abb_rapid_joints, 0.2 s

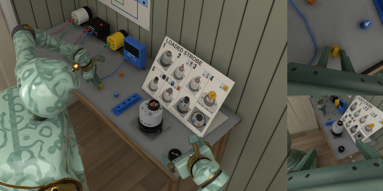R joints 56 43 -29 112 -104 93 -79, 459 -114 326, 4 85 -53, 96 12 26, 110. L joints 80 96 -113 93 -84 37 -43, 343 573 22, 32 -12 -94, -32 -95 1, 30. Torso joints 315. Base. Camera 127 -622 1186, 25 64 -72, 94 -35 1
T_ROB_R: MoveAbsJ [56.3,43.0,-28.9,112.1,-103.7,93.0,-78.8], vmax, fine, tool0;
T_ROB_R: g_MoveTo 110.0;
T_ROB_L: MoveAbsJ [80.0,96.0,-112.9,92.8,-84.0,36.7,-43.3], vmax, fine, tool0;
T_ROB_L: g_MoveTo 30.1;
Set_torso [315.3];
Set_base [0.0,0.0,0.0];

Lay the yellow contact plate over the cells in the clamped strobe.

T_ROB_L: MoveAbsJ [80.1,96.1,-112.8,92.9,-83.9,37.0,-44.0], vmax, fine, tool0;
T_ROB_L: g_MoveTo 0.1;
Set_base [0.0,0.1,0.0];
